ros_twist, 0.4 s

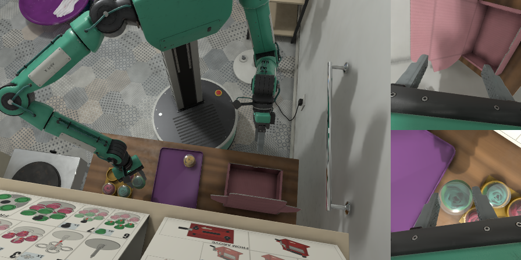R 476 -393 98, 37 8 -93, 20 -98 0, 51. L 573 86 315, 67 -32 -67, -60 29 -75, 86. Base. Camera 870 -200 1380, -37 8 -92, 36 93 -6

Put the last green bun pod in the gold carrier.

right_twist: {linear: {x: -0.162, y: -0.180, z: -0.006}, angular: {x: 0.01, y: 0.00, z: 0.10}}
right_gripper: {position: 0.045}
left_twist: {linear: {x: 0.000, y: 0.000, z: 0.000}, angular: {x: 0.00, y: 0.00, z: 0.00}}
left_gripper: {position: 0.086}
cmd_vel: {linear: {x: 0.000, y: 0.000}, angular: {z: 0.000}}
